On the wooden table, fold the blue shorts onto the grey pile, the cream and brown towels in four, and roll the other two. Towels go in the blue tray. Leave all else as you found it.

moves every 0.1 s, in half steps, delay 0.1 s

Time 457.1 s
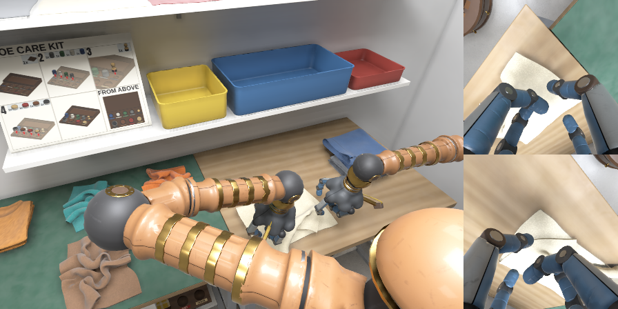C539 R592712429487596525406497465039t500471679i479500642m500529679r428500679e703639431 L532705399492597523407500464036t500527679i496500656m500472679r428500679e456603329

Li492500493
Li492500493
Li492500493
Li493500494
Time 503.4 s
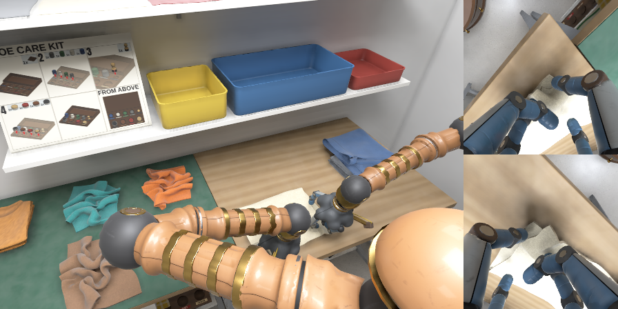C539 R586722421491595530404500471042t500458679i479500642m499520679r410500679e686632437 L536722393489595529406500465037t500537679i479500642m500481679r415500679e457618330

R514456503e514470506 L494456497
R513466507e516476504 L498460516
R514474511e517478503 L505464534
R515476513 L509466544
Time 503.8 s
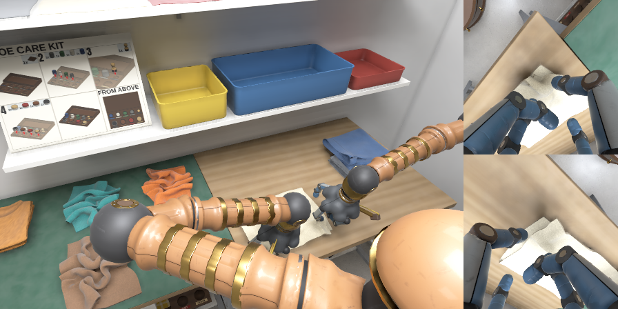C539 R589713422491595530404500471042t500458679i479500642m499520679r410500679e689626438 L535713395489595529406500465037t500537679i479500642m500481679r415500679e456611329

R515478513 L511466543e512474533
R514478511 L509466541e514476531
R514476509 L509464541e511474528
R515476510 L509464541
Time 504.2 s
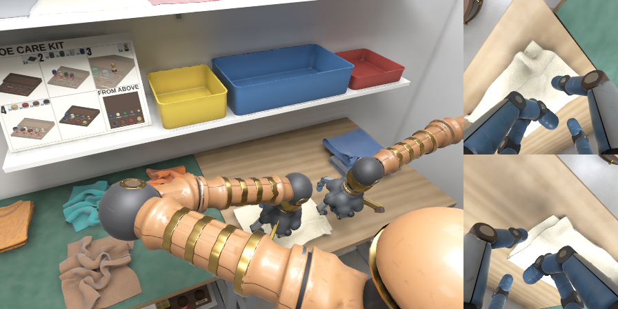C539 R592708425491595530404500471042t500458679i479500642m499520679r410500679e693622438 L537705405489595529406500465037t500537679i479500642m500481679r415500679e459605335

R514478511 L509468538
R508486506 L505480523
L503494506
hold
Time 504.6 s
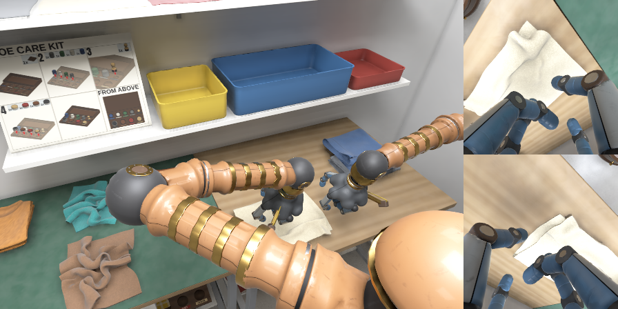C539 R594705427491595530404500471042t500458679i479500642m499520679r410500679e697619438 L538700412489595529406500465037t500537679i479500642m500481679r415500679e461601340

L500498497
hold
hold
Rt500495500i508500511m501507500
Ri510500512
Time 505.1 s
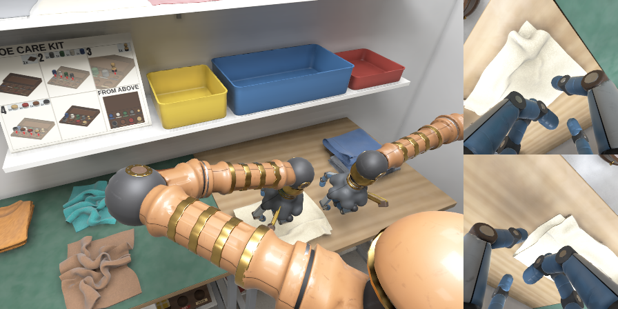C539 R594705427491595530404500471042t500458679i479500642m499520679r410500679e697619438 L538700412489595529406500465037t500537679i479500642m500481679r415500679e461601340

Ri510500512m500507500
Ri511500512m500507500
Ri512500511m500507500
Ri512500511m500507500
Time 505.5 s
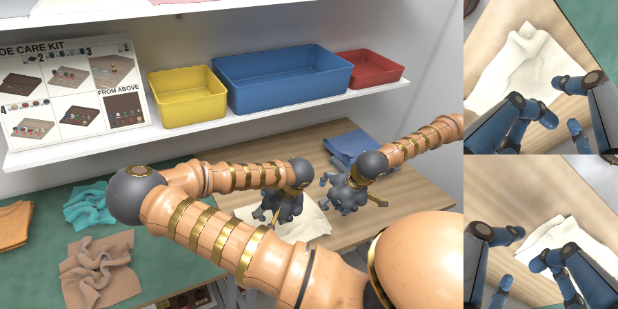C539 R594705427491595530404500471054t500453679i490500656m500527679r410500679e697619438 L538700412489595529406500465037t500537679i479500642m500481679r415500679e461601340

Ri513500510m500507499
Ri513500509m500507499
Ri514500509m500508500
Ri514500508m500510501
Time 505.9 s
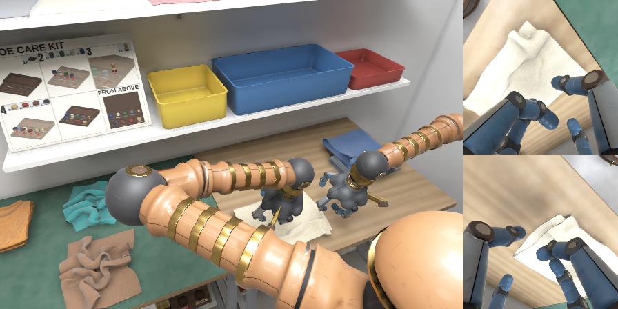C539 R594705427491595530404500471062t500453679i506500669m500535678r410500679e697619438 L538700412489595529406500465037t500537679i479500642m500481679r415500679e461601340

Ri515500508m500510501
Ri515500507
Ri516500506m500503500 Lt500510500m500493500r492500500
Ri516500506m500501500 Lr484500497
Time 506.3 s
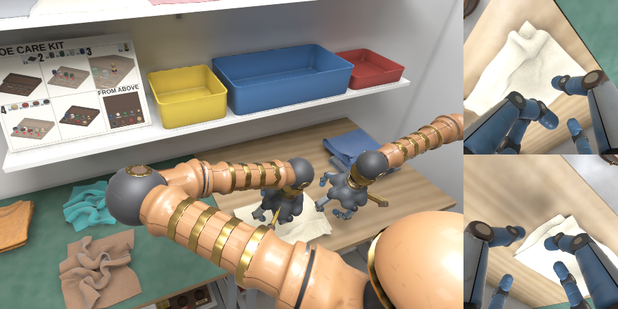C539 R594705427491595530404500471073t500453679i523500679m500546679r410500679e697619438 L538700412489595529406500465037t500537679i479500642m500481679r415500679e461601340

Ri516500505 Lm500493500r484500497
Ri517500504 Lm500493500r484500496
Ri517500503 Lm500493499r484500495
Ri517500502 Lm500493499r484500494
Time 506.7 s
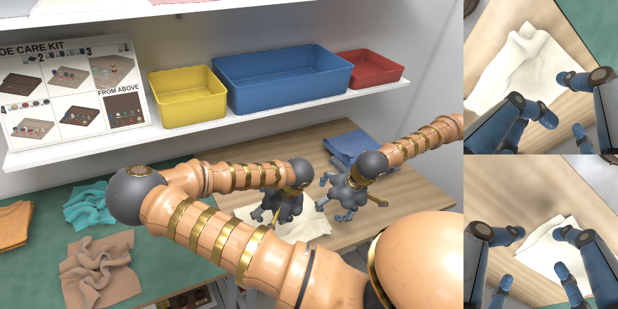C539 R594705427491595530404500471074t500453679i543500685m500547679r410500679e697619438 L538700412489595529406500465055t500547679i479500642m500473678r398500676e461601340

Ri517500502 Lm500493499r484500493
Ri517500501 Lm500491500r485500493
Ri517500500 Lm500490501r489500495
Ri518500499 Lm500489502r492500497
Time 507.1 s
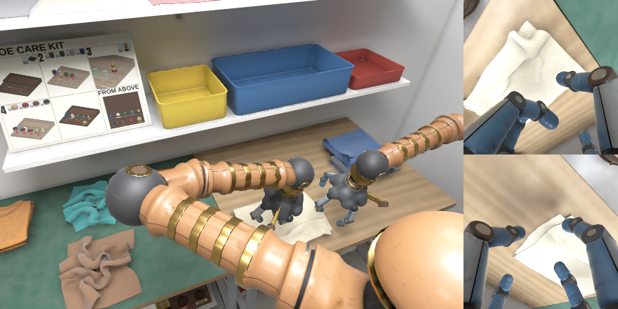C539 R594705427491595530404500471074t500453679i563500688m500547679r410500679e697619438 L538700412489595529406500465063t500547679i479500642m500464677r379500669e461601340

Ri518500499 Lm500492501r495500498
Ri517500498 Lr495500498
Ri517500497 Lr495500498
Ri515500496r513500501 Lr495500498
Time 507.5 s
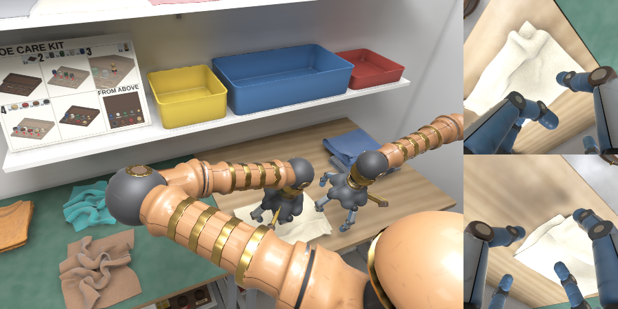C539 R594705427491595530404500471074t500453679i585500687m500547679r410500679e697619438 L538700412489595529406500465074t500547679i479500642m500454679r371500666e461601340

Ri514500496r517500501 Lr495500498
Ri513500495r506500503 Lr495500497
Ri513500495r512500501 Lr495500497
Ri512500495r516500499 Lr496500498
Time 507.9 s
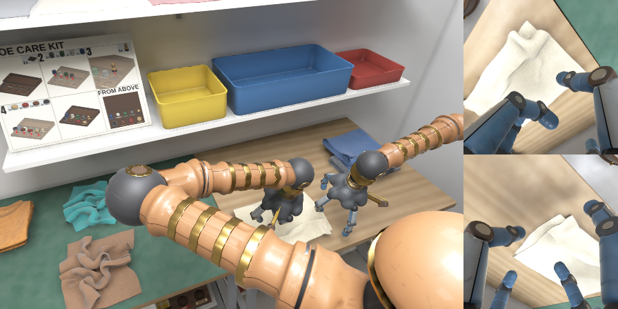C539 R594705427491595530404500471074t500453679i602500683m500547679r423500680e697619438 L538700412489595529406500465074t500547679i479500642m500453678r364500663e461601340

Ri512500494r517500499
Ri511500494r516500498
Ri511500494r516500497
Ri512500493r516500497
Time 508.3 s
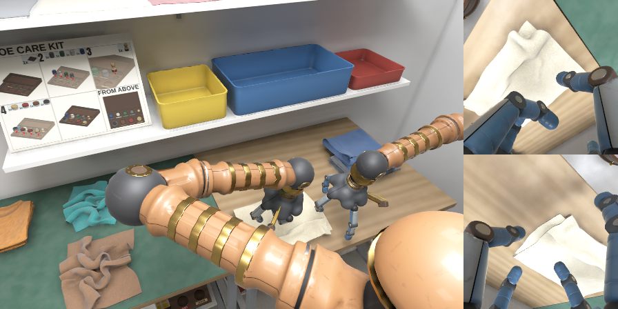C539 R594705427491595530404500471074t500453679i616500676m500547679r439500680e697619438 L538700412489595529406500465074t500547679i479500642m500453678r360500661e461601340

Ri512500493r515500496
Ri511500493r515500495
Ri510500493r515500495
Ri509500493r514500495
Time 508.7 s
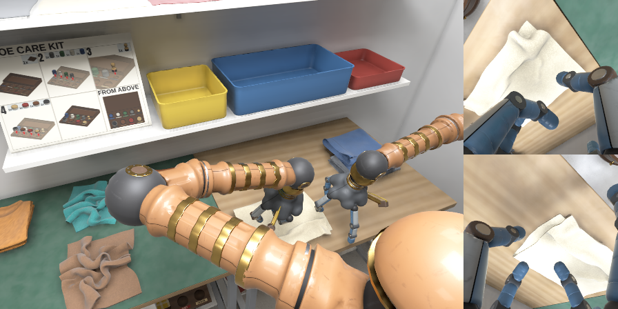C539 R594705427491595530404500471074t500453679i630500668m500547679r459500675e697619438 L538700412489595529406500465074t500547679i479500642m500453678r360500661e461601340

R500498497r512500496 L500500503
R487498490497498500500r511500496 L498500521496500499500
R475498483493498498500r511500496 L498502541492500497500
R469498483493498498500r510500496 L497502551490500496500
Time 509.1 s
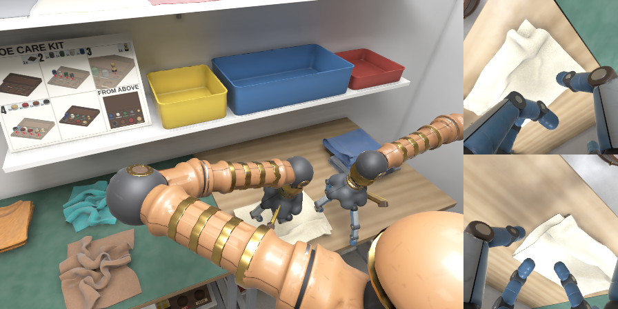C539 R593705426491595529404500471074t500453679i639500661m500547679r474500670e696619439 L538700414490596528406500465074t500547679i479500642m500453678r360500661e461601341

R469500483493496498500r510500496 L495502552490500496500
R469498480493496498500r510500496 L497502551490500496500
R471496481494496497500r510500496 L498502549492500497500
R471498481494496497500r510500496 L498500549492500497500e521502533
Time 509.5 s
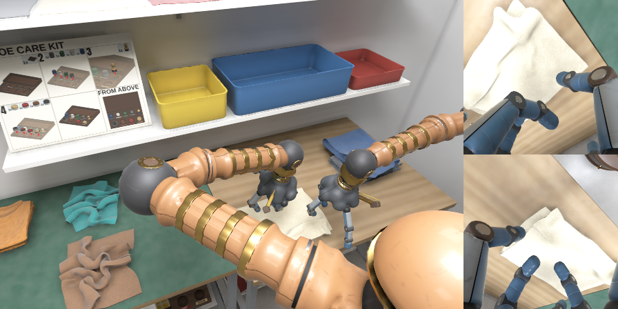C539 R585705422492597523405500469074t500453679i639500661m500547679r486500665e688621440 L537701425493598519406500465074t500547679i479500642m500453678r360500661e465602348

R472500480493496498500r510500495 L495502549490500496500e524502536
R471498481493496498500r510500494 L495502549492500497500e525508534
R469498480493496498500r510500494 L498504547492500497500e525512534
R466504483r509500494e462504501 L507508535493500496500
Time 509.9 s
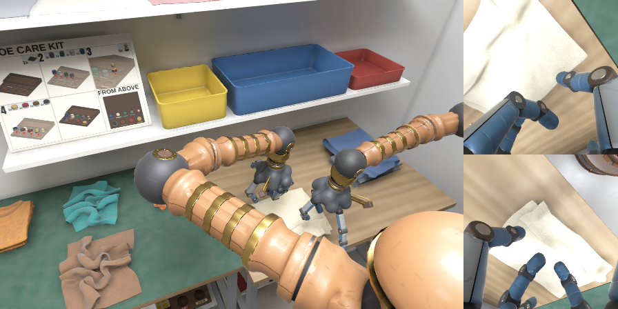C539 R579705418494598518406500466074t500453679i639500661m500547679r498500660e680622440 L536702437496599512406500465074t500547679i479500642m500453678r360500661e470603355

R463510485r509500494e458504499 L515514524494500497500
R461512488r509500493 L518516516493500498500
R461514485r509500493 L520518514492500497500
R461512485r508500493 L520518517493500496500
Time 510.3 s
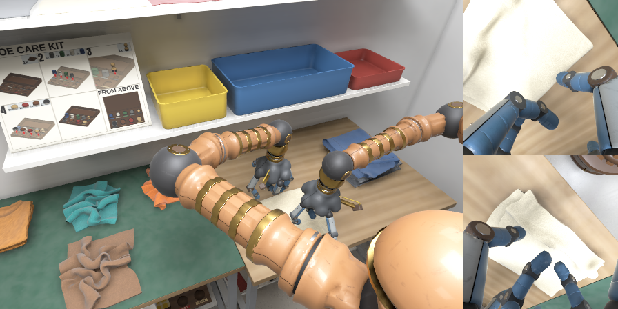C539 R570707415494599516406500465074t500453679i639500661m500547679r509500652e670623440 L538705443498600505406500465074t500547679i479500642m500453678r360500661e476605362

R461512485r508500493 L520518517493500498500
R462512487r506500494 L521516516493500498500
R465510487r504500496 L520516514494500497500
R479506490 L511508509496500499500
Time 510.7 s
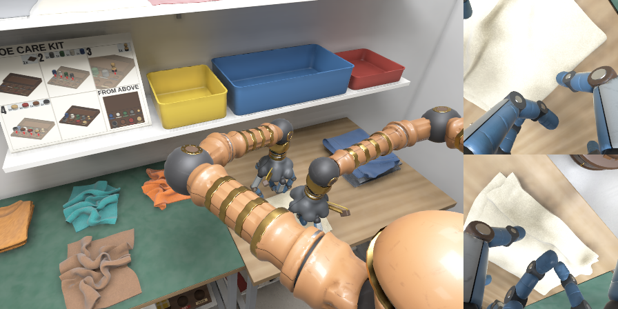C539 R561710412494599516406500465074t500453679i639500661m500547679r519500644e661627439 L542710447501600498406500465074t500547679i479500642m500453678r360500661e482610367

Re494496500 L504500501
hold
hold
hold
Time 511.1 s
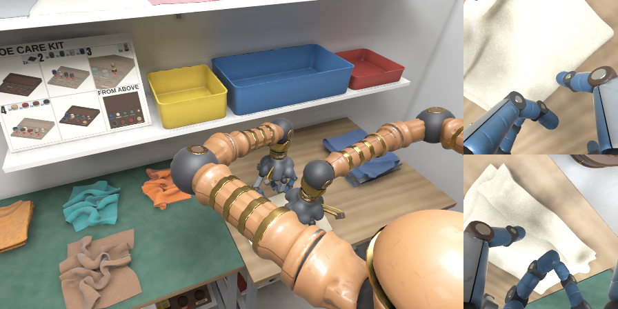C539 R558711411494598516406500465074t500453679i639500661m500547679r520500643e657626439 L544711448502600496406500465074t500547679i479500642m500453678r360500661e484611369

hold
R501514501 L501514499
R501530501 L501530499
R501536501497500500500 L501538499
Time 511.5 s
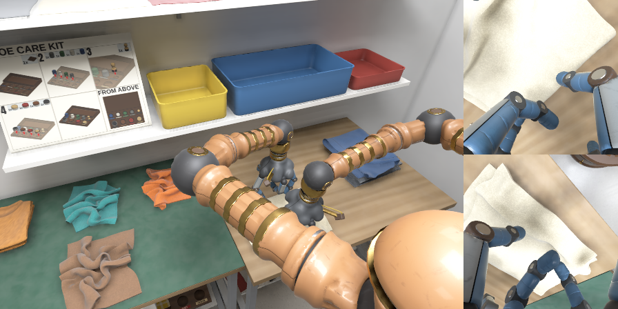C539 R558713411494598516406500465074t500453679i639500661m500547679r520500642e658627438 L544713448502600496406500465074t500547679i479500642m500453678r360500661e484612369

R501534501 L501536499
R501534501 L503536497e508522503
R501532501500500500500 L501532499e510518504
R501518501 L501516499e508512506
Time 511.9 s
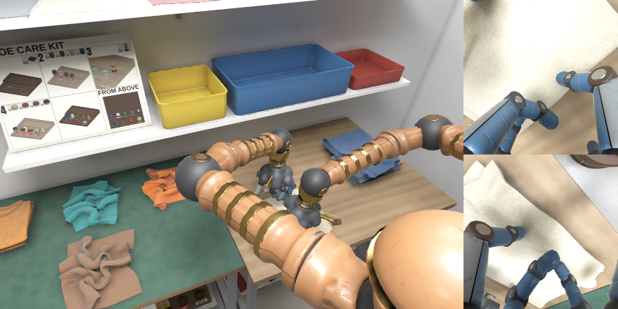C539 R558722412494599515406500465074t500453679i639500661m500547679r520500642e658632437 L544722448502600496406500465074t500547679i479500642m500453678r360500661e485618370

R501504499 L501504499
hold
hold
R501502499 L501500499
